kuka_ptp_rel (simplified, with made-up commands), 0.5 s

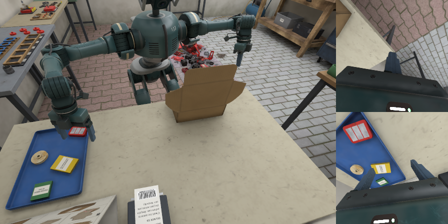R joints 113 74 -105 81 -91 91 -143, 474 -529 110, 13 -10 -99, 52 85 -1, 99. L joints 94 77 -73 120 -85 101 -111, 387 338 139, 17 0 -98, -41 91 -7, 0. Torso joints 251. Base. Camera 931 -392 618, -60 32 -73, 46 89 1

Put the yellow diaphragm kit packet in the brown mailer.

R: PTP_REL {A1 -0.58, A2 -1.04, A3 -2.29, A4 -13.19, A5 -0.40, A6 -4.49, A7 -5.66}
L: PTP_REL {A1 -0.08, A2 0.09, A3 -0.05, A4 0.09, A5 -0.06, A6 -0.13, A7 -0.01}
L: GRIP(0.4)
